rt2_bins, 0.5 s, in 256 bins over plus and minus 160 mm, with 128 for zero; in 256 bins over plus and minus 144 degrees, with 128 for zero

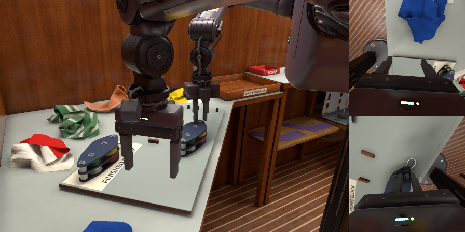R 377 -83 81, 0 0 -100, -87 -50 0, 22. L 385 347 147, 0 0 -100, 100 1 0, 79. Base. Camera 223 736 416, 27 -89 -37, -96 -29 0

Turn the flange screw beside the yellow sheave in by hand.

0 128 128 128 128 128 185 203 128 128 128 128 128 128 71 128 128 128
